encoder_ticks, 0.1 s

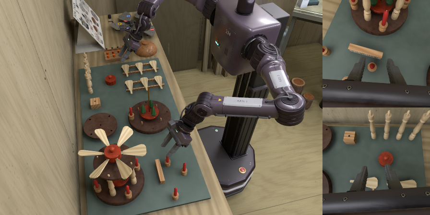R joints 105 68 -105 116 -60 -22 -48, 566 -277 196, 61 1 -79, 1 -100 0, 36. L joints 102 73 -115 116 -50 -27 -51, 537 316 121, 58 4 -82, 7 -100 0, 44. Torso joints 772. Base. Camera 810 979 1127, -24 -65 -72, -94 35 0
3246,2821,856,3366,1369,1796,1505,36,3210,2882,744,3374,1481,1742,1467,44,772,0,0,2048

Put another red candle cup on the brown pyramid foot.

3246,2821,856,3366,1369,1796,1505,36,3204,2884,745,3372,1470,1724,1500,44,772,0,0,2048
